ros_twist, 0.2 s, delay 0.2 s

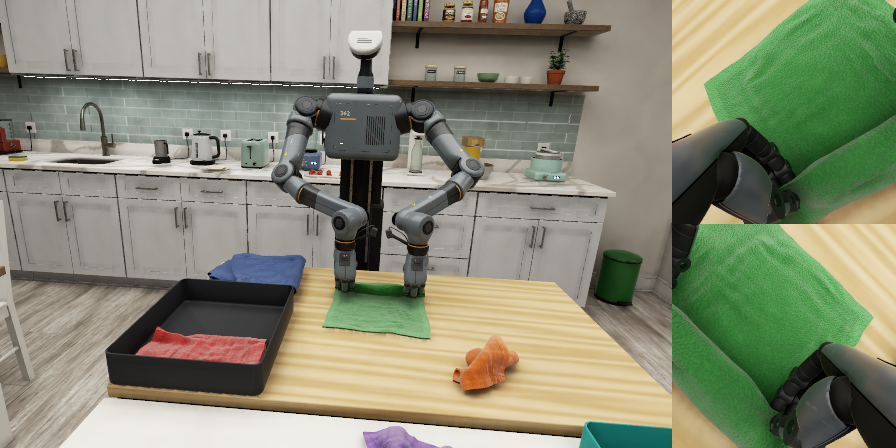R 488 -12 824, -58 -1 -81, 81 1 -58, 1, tips 17 38 123, 24 55 124, 6 56 124, -13 51 121. L 502 178 827, -57 1 -82, -82 -1 57, 4, tips 17 -37 124, 24 -58 125, 6 -57 124, -13 -52 121. Base. Camera 1736 33 1388, -96 -7 -28, -8 100 3

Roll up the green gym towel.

right_twist: {linear: {x: 0.012, y: 0.002, z: -0.003}, angular: {x: 0.00, y: -0.17, z: -0.02}}
right_gripper: {position: 0.004}
right_thumb: {thumb_x: -0.008, thumb_y: -0.070, thumb_z: 0.023}
right_index: {index_x: 0.003, index_y: 0.051, index_z: 0.013}
right_middle: {middle_x: 0.000, middle_y: 0.030, middle_z: 0.010}
right_ring: {ring_x: -0.005, ring_y: 0.027, ring_z: 0.000}
left_twist: {linear: {x: 0.008, y: 0.003, z: -0.003}, angular: {x: 0.00, y: -0.17, z: 0.01}}
left_gripper: {position: 0.004}
left_thumb: {thumb_x: -0.007, thumb_y: 0.078, thumb_z: 0.023}
left_index: {index_x: 0.005, index_y: -0.050, index_z: 0.016}
left_middle: {middle_x: 0.000, middle_y: -0.030, middle_z: 0.010}
left_ring: {ring_x: -0.005, ring_y: -0.029, ring_z: 0.000}
cmd_vel: {linear: {x: 0.000, y: 0.000}, angular: {z: 0.00}}
